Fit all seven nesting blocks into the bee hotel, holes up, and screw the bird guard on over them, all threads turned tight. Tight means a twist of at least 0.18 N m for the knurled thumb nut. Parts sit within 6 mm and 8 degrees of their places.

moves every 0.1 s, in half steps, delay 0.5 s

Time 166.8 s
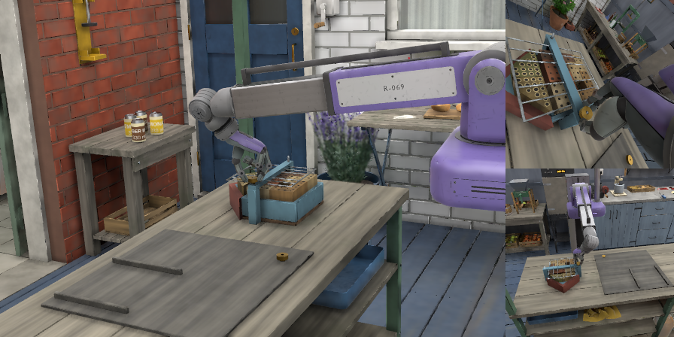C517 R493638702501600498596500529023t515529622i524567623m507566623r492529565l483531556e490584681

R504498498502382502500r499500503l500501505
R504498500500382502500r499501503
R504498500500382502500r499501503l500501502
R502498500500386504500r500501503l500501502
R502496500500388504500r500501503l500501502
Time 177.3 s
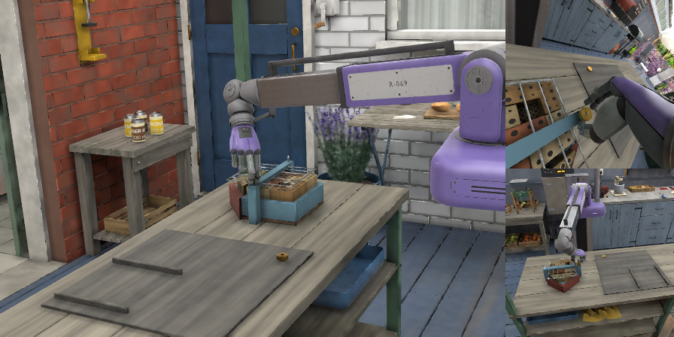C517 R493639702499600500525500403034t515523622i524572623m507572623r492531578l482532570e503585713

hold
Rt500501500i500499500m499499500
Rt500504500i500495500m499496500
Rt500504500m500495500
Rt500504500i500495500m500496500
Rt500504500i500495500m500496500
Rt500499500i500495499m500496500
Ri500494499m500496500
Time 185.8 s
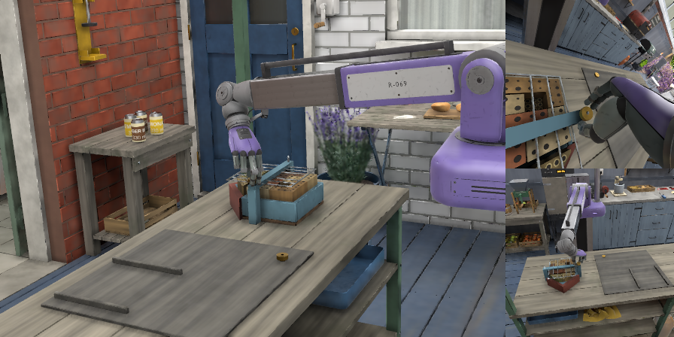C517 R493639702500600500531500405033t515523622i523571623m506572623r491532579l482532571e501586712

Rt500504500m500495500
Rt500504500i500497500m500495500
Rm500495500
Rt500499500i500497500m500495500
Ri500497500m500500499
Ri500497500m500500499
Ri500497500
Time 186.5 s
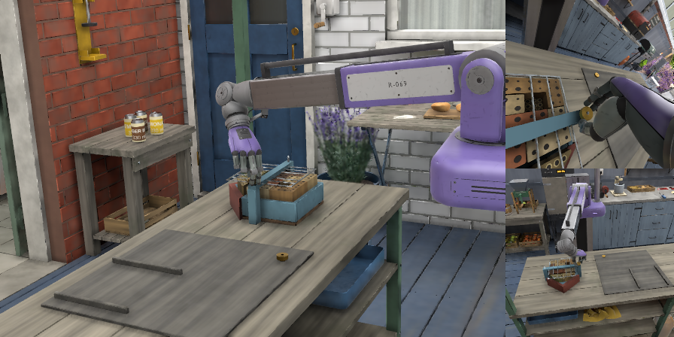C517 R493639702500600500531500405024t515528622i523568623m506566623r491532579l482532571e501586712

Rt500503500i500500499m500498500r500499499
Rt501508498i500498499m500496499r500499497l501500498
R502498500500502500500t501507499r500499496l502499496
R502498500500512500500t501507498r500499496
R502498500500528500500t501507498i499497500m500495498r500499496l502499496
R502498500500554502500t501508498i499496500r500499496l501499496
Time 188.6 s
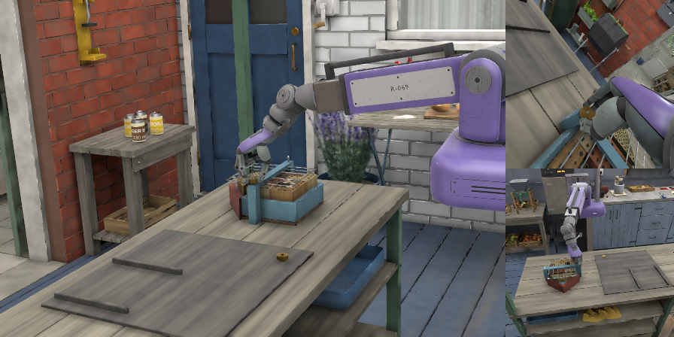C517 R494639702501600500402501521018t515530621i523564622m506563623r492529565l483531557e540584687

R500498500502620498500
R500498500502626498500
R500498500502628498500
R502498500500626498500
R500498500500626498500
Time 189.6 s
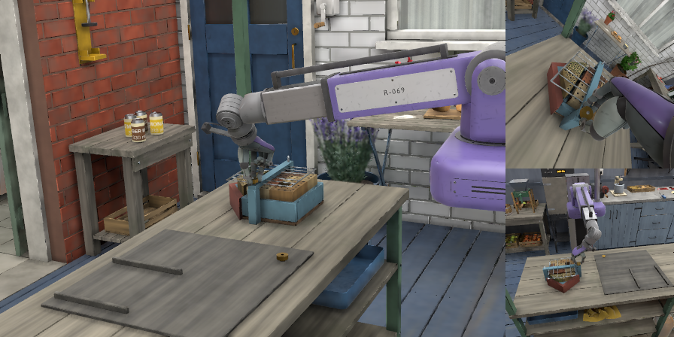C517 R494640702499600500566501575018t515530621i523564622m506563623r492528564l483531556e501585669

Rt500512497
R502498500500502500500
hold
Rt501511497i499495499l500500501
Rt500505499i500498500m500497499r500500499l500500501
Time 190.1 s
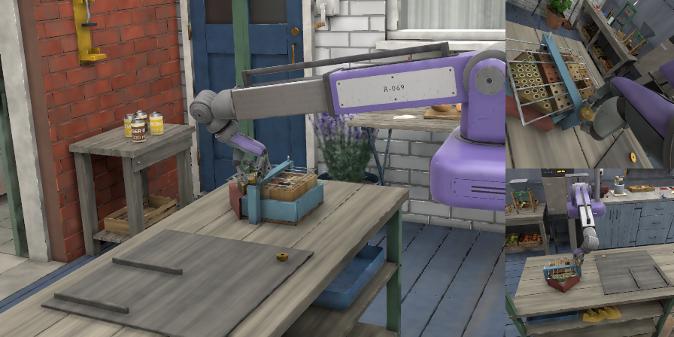C517 R494640702500600500599500511018t515530621i523564622m506562623r492528564l483531556e489586683

R502498500500498500500t500499500i500501500m500501500r500500501l501500500
R502496500500494500500r500500501l501500500
R502492500500490500500t500499500i500501500m500501500r500500499
R502492500500476500500i500501500r500500499
R502494498500454500500t500498500i500502500m500502500
R502496498500426500500t500495500i500505500m500506500r500500502l500500502
R502498500500402500500t500496500m500506500r499501506l499500508
R502498500500388500500l499500507
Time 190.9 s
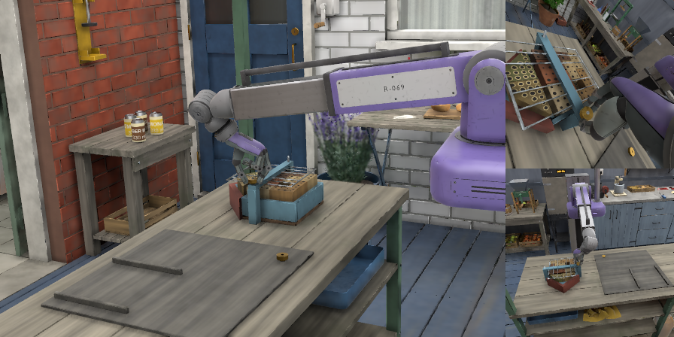C517 R494639702500600500599500511022t515528622i524565623m506564623r492528565l483531556e488585684

R502498500500384502500r500500505l499501509
R504498500500384502500i500501500m501501500r500500505
R502498500502384502500r500501503l500502505
R502498500502382502500r500501502l501501502
R502498500500382502500r500501502l500501502
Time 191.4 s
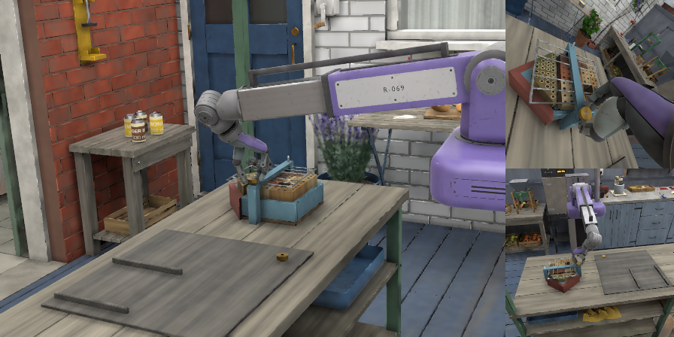C517 R493639702501600499578500563031t514524622i524570623m506570623r492529569l483530561e498584670

R504498500500384502500r500501502l500501502
R504498500500392504500
R502498502500396504500
R502496502500398504500l501500501
R502498502500396502500
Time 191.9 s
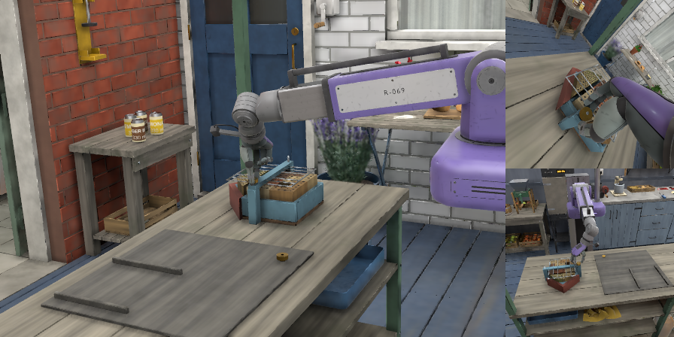C517 R493639702502600500489500599033t515523622i524571623m507571623r492530576l482532568e524584665

R502498502498392502500
R500498502498386502500
R500496502498382502500
R500498502496382502500
R500498502496382502500
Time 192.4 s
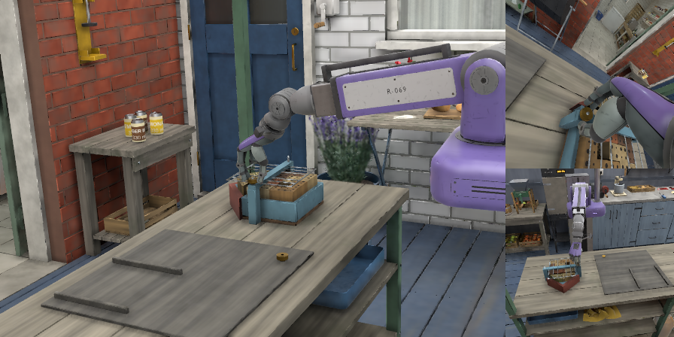C517 R494638702501600501414501552033t515523622i524571623m507571623r492531578l482532570e539583678

R500498500496382500500
R502496500498382500500
R502498500498382498500
R502498502498382498500
R500498502496388498500
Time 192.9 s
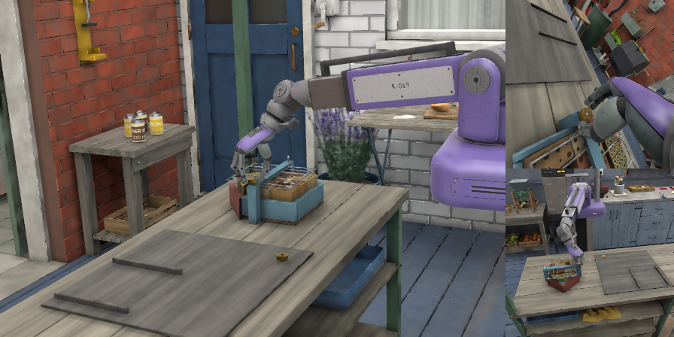C517 R494639702500600502409501458033t515523622i524571623m507571623r492531578l482532570e533584701

R500502500496402498500
R500504500498424498500
R502502500500456498500
R502498500500482498500
R502498500
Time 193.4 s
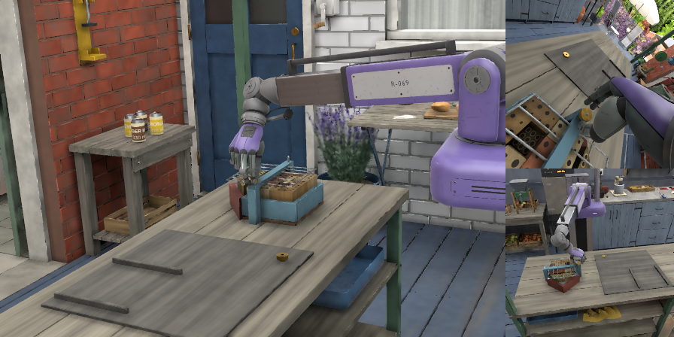C517 R494639702499600501487501401033t515523622i524571623m507571623r492531578l482532570e511584713

hold
hold
Rt500503500i500499500m500497500
Rt500506500i500497500m500495500
Rm500495500
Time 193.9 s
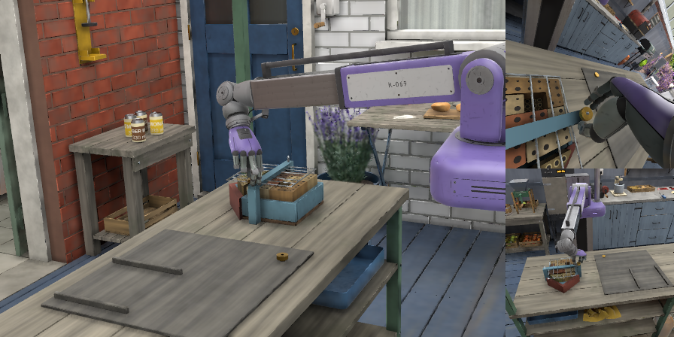C517 R494639702499600500531500405033t515523622i524571623m507571623r492531578l482532570e501585712

Rt500505500i500497500m500495500
Rt501500500i500497500m500495500
Ri500497500m500495500
Ri500497500m500500499
Ri500496500m500500499
hold
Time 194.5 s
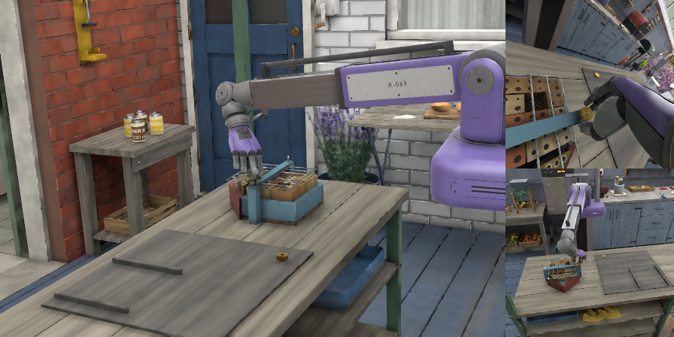C517 R494639702500600500531500405025t515528622i524569623m507566623r492531578l482532570e501586712

Ri500496499
Rt500506498i500499499m499498499
Rt501512496i499497499m499496498r500499497l501499498
Rt501516495i499494499m500494498r500499496l501499496
Rt501514496r500499496l502499496
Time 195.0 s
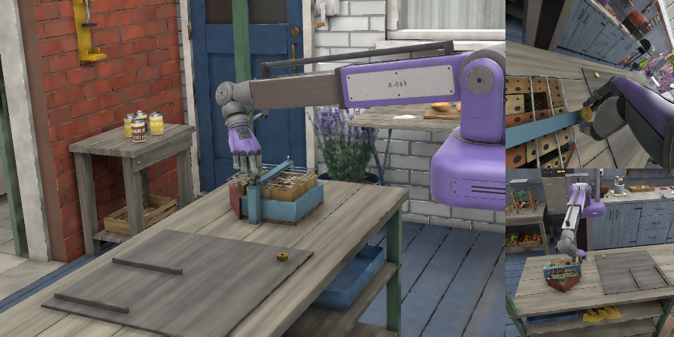C517 R494639702500600500531500405022t515527622i524564623m507564623r492531578l482532570e501586712

R502498498500504500500t501510497i499495499m500496499r500499496l502499496
R502498498500516500500t500509498r500499496l501499496
R502498498500532500500r500499496l501499496
R502498500500556502500m500497499r500499496l501499496
R502498500500580502500t502510497r500499496l501500497
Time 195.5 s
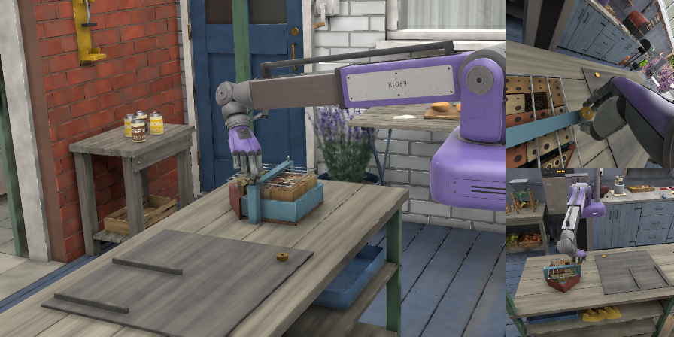C517 R493639702500600500531500405019t515529622i524563623m506563622r492530575l483531566e501586712

R502498498500604502500r500499496
R502498498500618500500m500496499r500499496l500501499
R502498498500622500500t503512497i499495499l500501499
R502498498500622502500t503513496i499494499m500494498r499500497l500501499
R502498498502624502500l500501499
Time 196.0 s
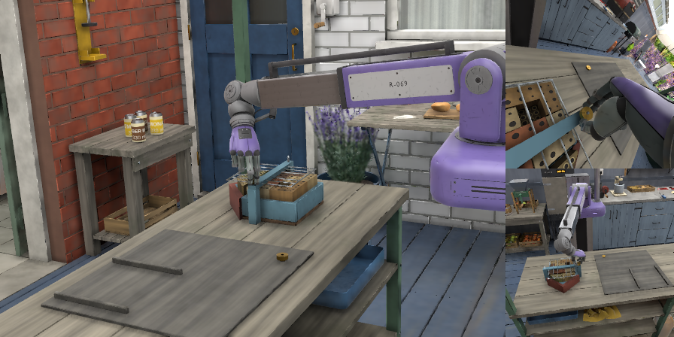C517 R493639702500600500496500400019t514529622i524563623m506563622r492528569l484530560e510585714

R502498498502624502500
R502498498502626500500r500501498
R502500498502622500500t504513496r500501498
R502498498504616502500
R502498498504606502500
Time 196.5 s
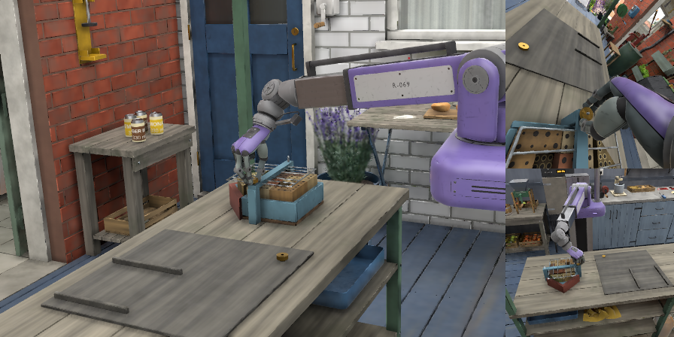C517 R493639702501600500412500453019t514529622i524563623m507563622r492528566l483531557e534585701

R502498498504602500500
R500500498502604498500
R500500498502606498500
R500498500502616498500
R500498500502622498500
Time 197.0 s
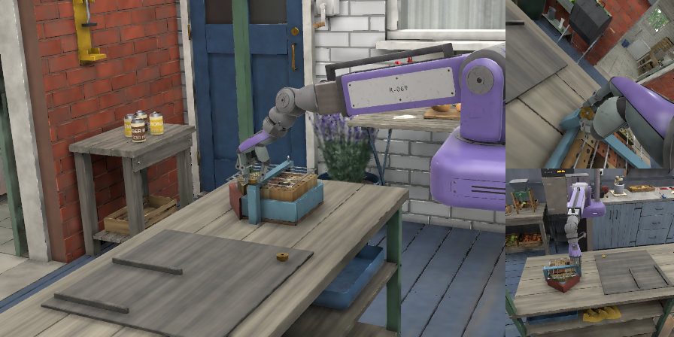C517 R494639702500600499413500550018t514530622i524563623m507564623r492529565l483531557e539584677

R500498500502624498500
R500500500502626496500
R500498500500626496500
R502498500500626496500i499492498m499493497r500500498
R502498500500626496500
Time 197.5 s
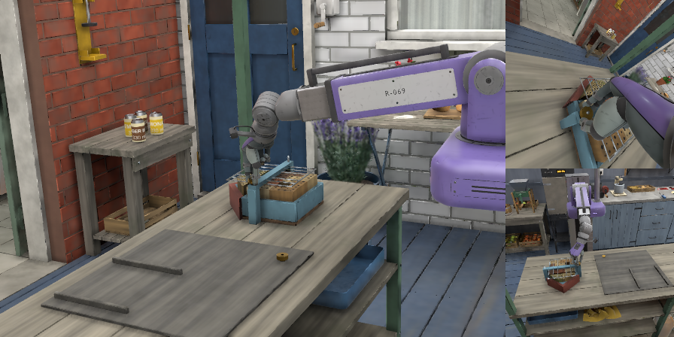C517 R494640702499600499491501600018t515530622i524564623m507564623r492529565l483531557e522584665

R502498500498614496500
R502498500498596498500
R502498500498568498500
R502498500498536498500
R502498500498512498500t502508498i498495499m500497499
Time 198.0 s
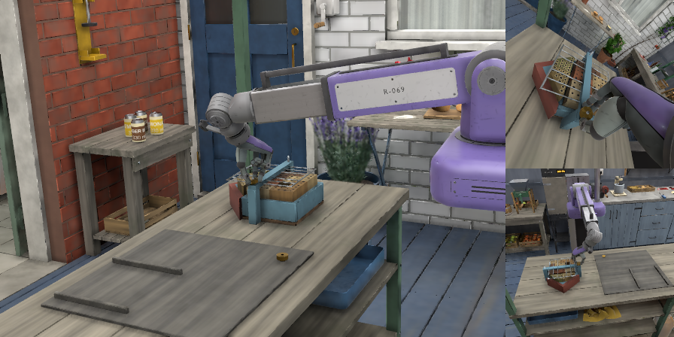C517 R494640702499600500583500555018t515530622i524563623m506563622r492528564l483531557e496585673

hold
hold
hold
Rt502507498i499496499m500497499
R502498500500498500500t501503500i500498500m500499500r500500499
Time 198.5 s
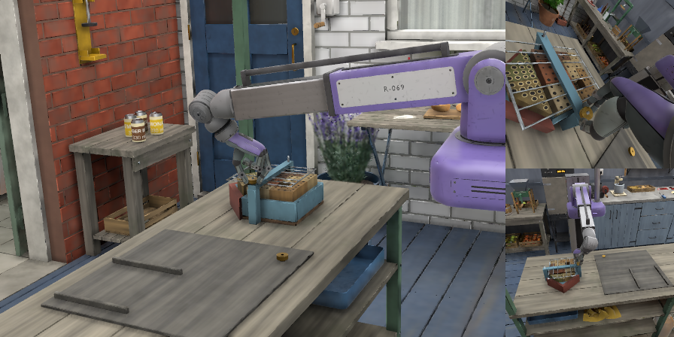C517 R494640702500600500600500508018t515529622i524563623m506563622r492528564l483531557e488586685

R502494500500494500500t500499500i500501500m500501500r500500499
R502490500500486500500r499500500
R502492500500468500500i500501500m500501500r499500500
R502496500500446502500t500499500i500501500m500501500r500500499
R502498500500420502500t500497500i500503500m500503500r500500499
R502498500500398500500t500495500i500509500m500507500r500500503l500500502
R502498500502384500500t500497499i500505499m500506500r500501506l500500508
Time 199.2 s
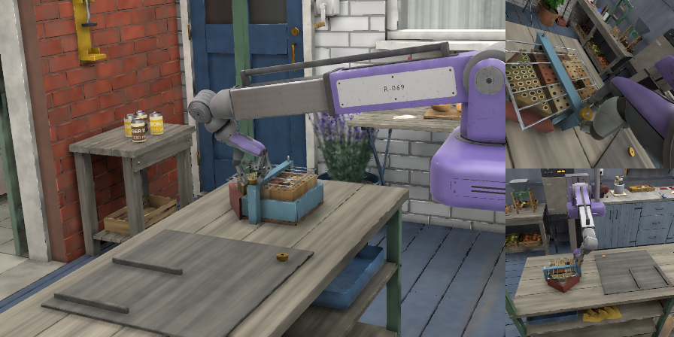C517 R494639702501600500600499510021t516528622i524564623m506563623r492528564l483531557e488586685

R502498500502382500500l500500505
R502498498500384502500l500501508
R502498498500384502500r499502505l499501505
R502498500500382502500r499502505l499501504
R502498500502384502500t499500501r499501503
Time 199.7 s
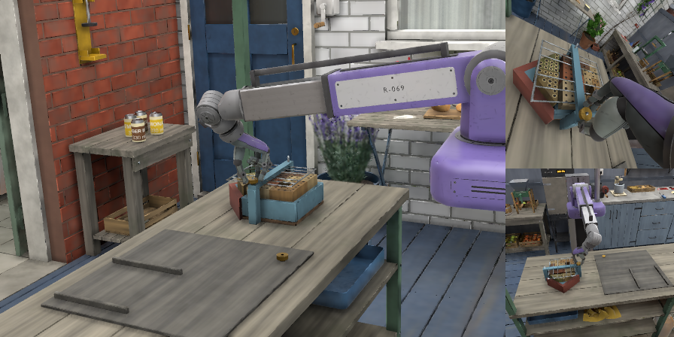C517 R493639702501600499575500567031t515524622i523571624m506569623r492528567l483531558e500584670

R502498500500386504500i500500501r500501503l500501502
R504498500500392504500r500500502
R504498502500396504500l501500503
R502498502500396502500
R500498502498396502500l500500501
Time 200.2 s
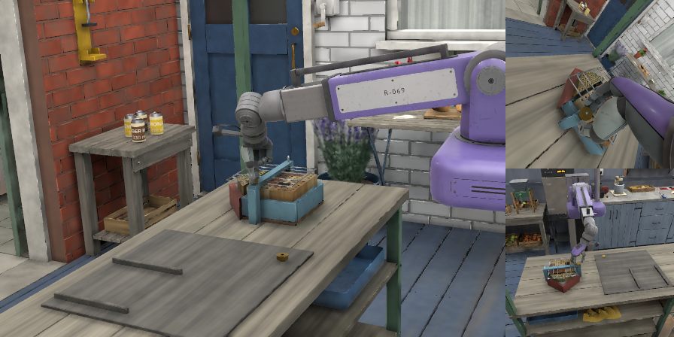C517 R493639702502600500483501599033t516524621i523571622m506571623r491531575l481532567e525584665

R500498502498390502500l500500501
R500498502498386504500
R500498502498382502500
R500498502496382502500
R500496500496382500500
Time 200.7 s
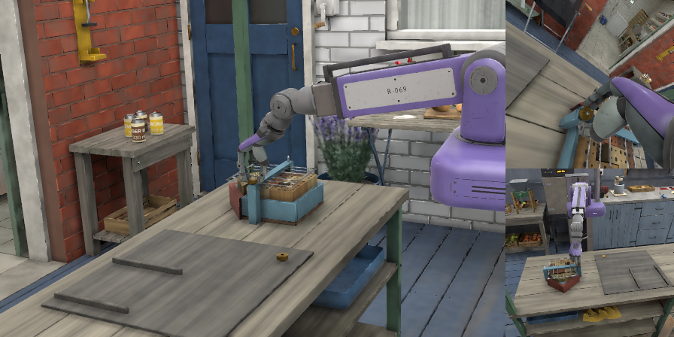C517 R494639702502600501411501546033t515524622i523571623m506571623r491531578l482532570e539583679

R502496500496382500500
R502498500498382500500
R502498502498382498500
R500498502498382498500
R500500500496392498500
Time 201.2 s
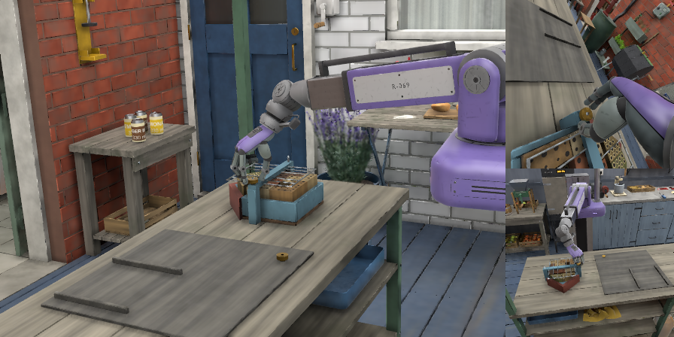C517 R494639702500600502412501452033t515524622i523571623m506571623r491531578l482532570e532584703

R502504500496408498500
R502504500498436498500
R500500500500464498500
hold
R502498500
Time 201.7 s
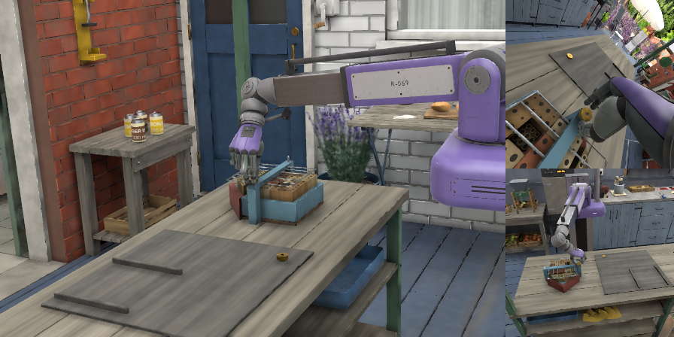C517 R494639702498600501493501400033t515524622i523571623m506571623r491531578l482532570e509585713

hold
hold
hold
Rt500504500i500493500m500497501
Rt500506500i500492500m500496501
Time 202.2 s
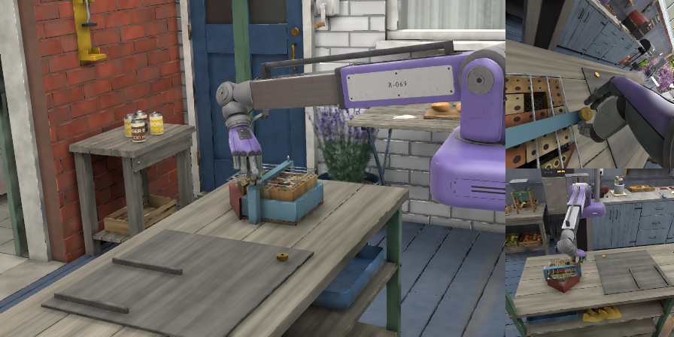C517 R494640702499600500531500405033t515524622i523571623m506571623r491531578l482532570e501586712

Ri500491499m500495500
Rt500502500i500493499m500494500
Rt500500499i500499500m500494500
Rm500494500
Rm500494500
Rt501506499i499496499m500498499
Rt501511497i499493498m500496497r500499496l501499497
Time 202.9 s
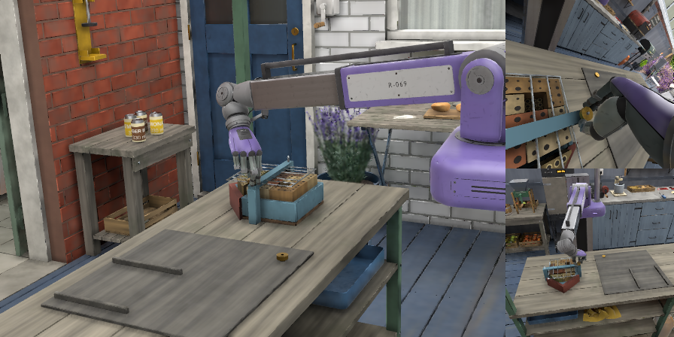C517 R494640702500600500531500405022t515527623i524563623m506566623r491531578l482532570e501586712

Rt501512497l502499496
R502498500500506500500m500495498r500499496
R502496500500520500500t502510498i499494499m500495498r500499496l502500496
R502498500500540500500r500499496l501499496
R502498500500564500500r500499496l501499496
R502498500500580500500t502510497r500499496l501499496
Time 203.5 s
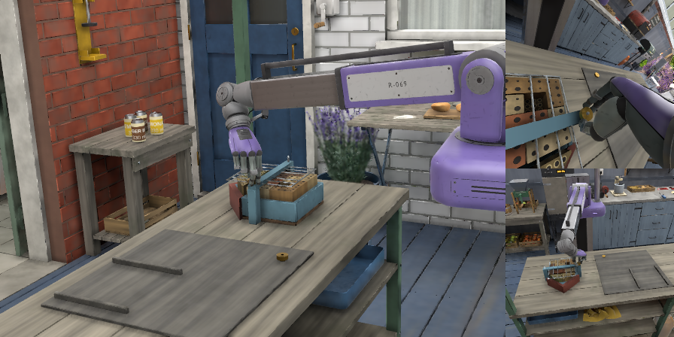C517 R494640702500600500531500405019t514528622i524563623m506562623r491530576l482531567e501586712

R502498500500588502500t502512496i499492498m500493497r500499496
R502498500500592502500t502513496r500499496l500500498
R502498500500592502500r500499496l500501498
R502498500500590502500t503513496i498492498r500500496
R502498500500590502500m499492497l500501499
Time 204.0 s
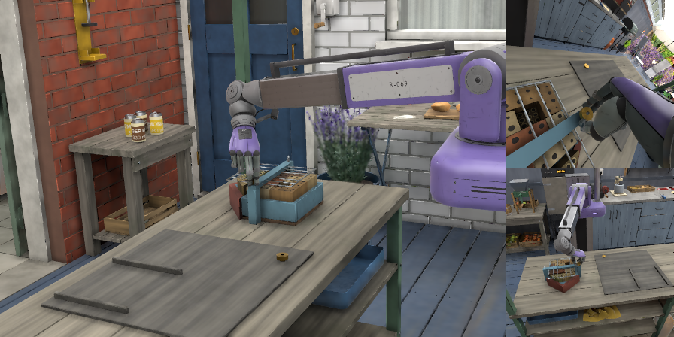C517 R493640702500600500492500400019t514528622i524563623m506563623r492529571l484530561e510586714

R504498500500586500500
R502496498502580500500r500500497
R502496498502562502500
R502496500502534502500
R502498500
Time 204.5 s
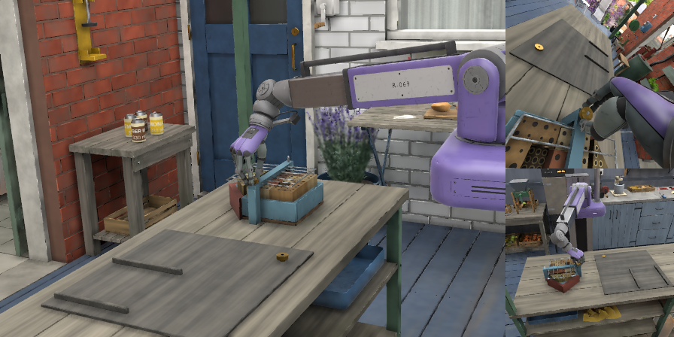C517 R493640702500600500424500435019t514529622i524562623m506562623r492528566l483531557e530585706

Rt504512497i499493499m500494498r500501498
Rt505513496i499492498
Rt504510497i499494499m500495498
Rt501504499i499498499m500498499r500499500
R502498498500498500500t499500500i499500500m500500499l500500501
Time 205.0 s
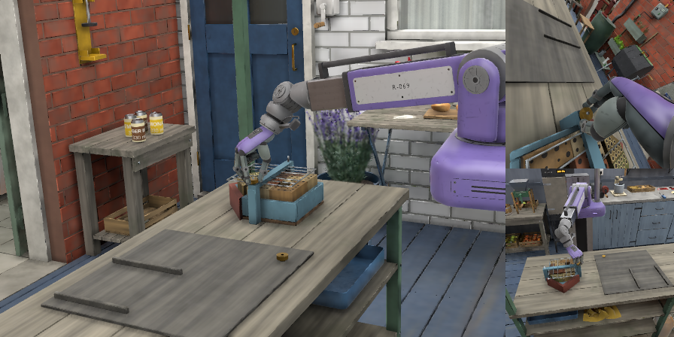C517 R493640702500600500404500472018t513529622i524562623m506562623r492528565l483531557e537585697

Rt500499500i500501500m500501500l501500500
R502498500500496500500i500501500l500500499
R502498500500490500500t501499500i500501500m500501500l500500499
R502498500500484500500t500497500i500504500m500503500l500500501
R502500500500480500500t501495500i500507500m500509500r500500503l500500502
R502500500500480500500t501496500m500507500r499502507l500500508
R500500500500486500500t501499500r499502507l500501510
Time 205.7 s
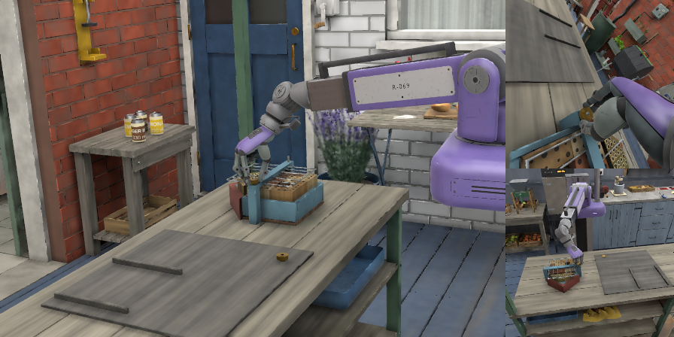C517 R493640702500600500405500470022t513527622i524564623m506564623r492528564l483531556e537585697

Rt501501500r500501505l500500505
R502498500500498500500r500501503l500500505
Rr500501503l500500505
Rr500501503l500501505
Rr500501503l500501502
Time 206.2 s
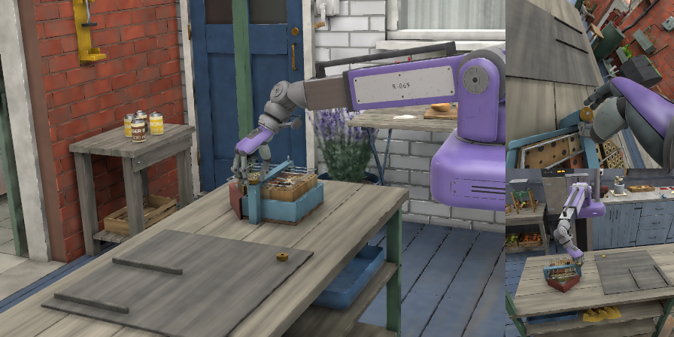C517 R493640702500600501410500457034t514522622i524571623m506572623r492529571l482531563e535585700

Rl500501502
Rt500504500i500495500m501496500l500501502
Rt500505500i500494500m501495500
Rt500505500i500494500m500495500
Rt500505500i500494499m500495500
Rt500499500i500494499m500495500
Rt500499500i500499500m500495500
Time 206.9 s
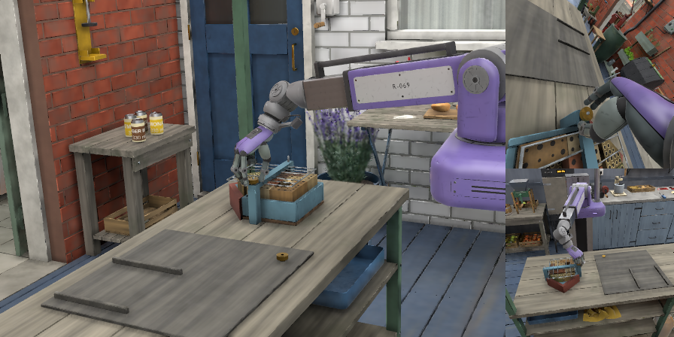C517 R494640702500600501410500456033t515524622i524571623m506572623r492531578l482532570e535585700

Rt500503499i499500500m500499500
Rt502516496i499495499m500495498r500500498l501500499
Rt503525491i498489497m499490495r500499496l501499496
Rt503521492l502499496
Rt503523491i498488497m499489495r500499496l502499496
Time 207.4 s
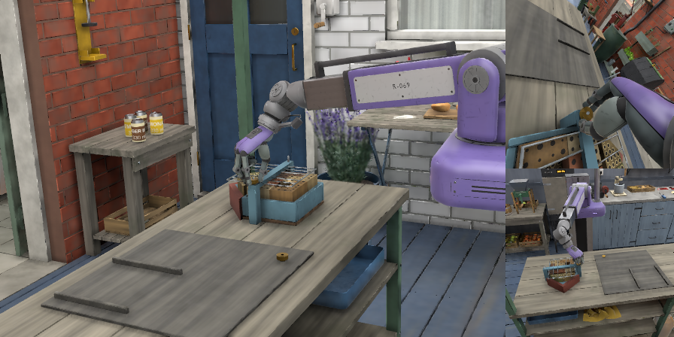C517 R493640702500600501410500456022t515526622i524564623m506563623r492531578l482532570e535585700

Rt504526489i498487496m500488494r500499496l502499496
R500498500500506500500t504528488i498485496m500486494r500499496l501499496
R500498500500514500500t505531486i497484495m499484493r500499496l501499496
R502498498500522500500t504524490i497488497m499488495r500499496l500500496
R502498498500526500500t504522491i497489497m500489495r500499496
R502498500500526500500t505525489i498487496m500488494r500499496
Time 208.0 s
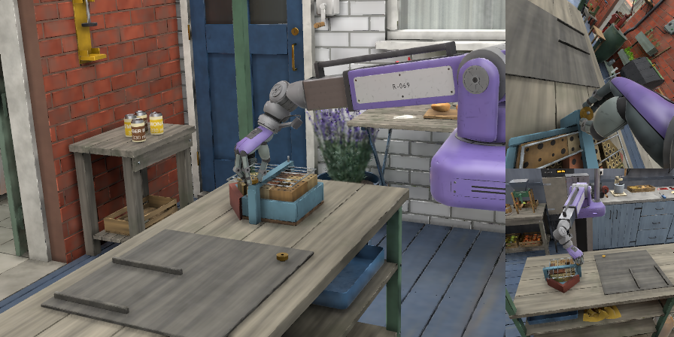C517 R494640702500600501410500456018t514530622i524562623m506563623r492530573l484531564e535585700

R500498500500526502500t505528487i498485495m499486493r500499496l500501498
R500498500500526502500t506531486i497483495m499484493r500500496
R502498498500526500500
R502498498500526500500t508530486
R502498498500528500500t508527488i497485495m500487494r499501498
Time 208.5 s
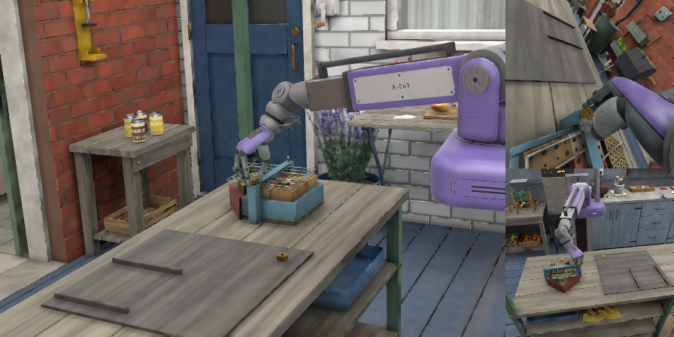C517 R494640702500600500404500472018t513530622i524563623m506563623r492528568l483530559e537585696

R502498500500528500500t510530486i497483495m500485493
R502498500500526500500
R502498500502520500500r500500498
Ri496483494
R500498498500504500500
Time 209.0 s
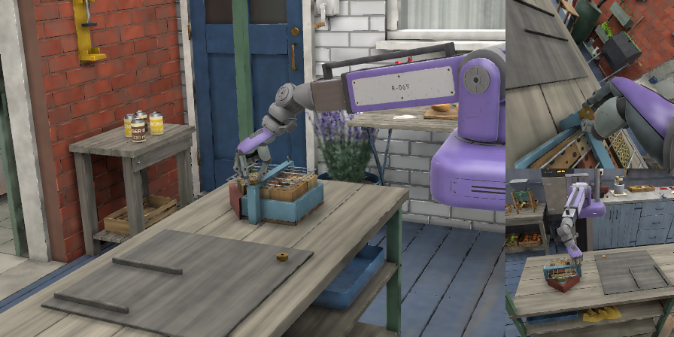C517 R493640702500600500400500494016t511531621i524562623m506562622r492528565l483531557e539585691

hold
Rt510531485
R502498500500502500500
R502498500500510500500
R502498500500518500500
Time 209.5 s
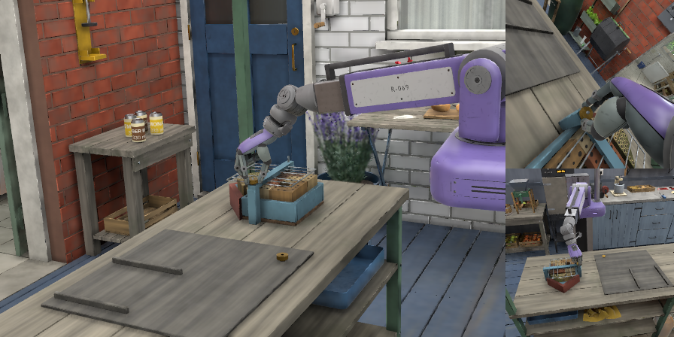C517 R493640702500600500400500508016t512530622i525562623m507562622r492529564l483531557e540585687

R502498500500524500500
R502498500500524500500
R502498500502516500500
R502498500502508500500
hold
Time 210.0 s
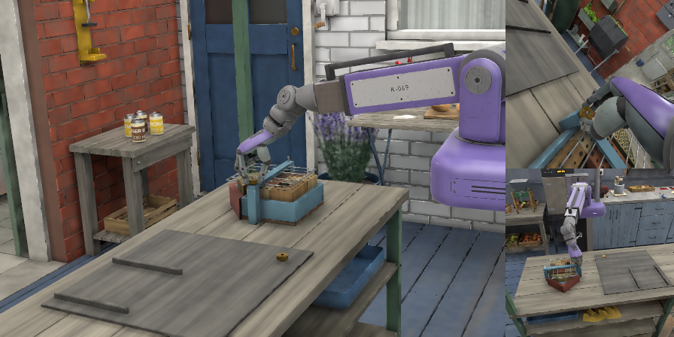C517 R493640702500600500401500514016t515531622i525562622m507562622r492529564l483531556e540585686

hold
R502498500500510500500
R502498500500520500500
R502498500500526500500
R502498500500524500500
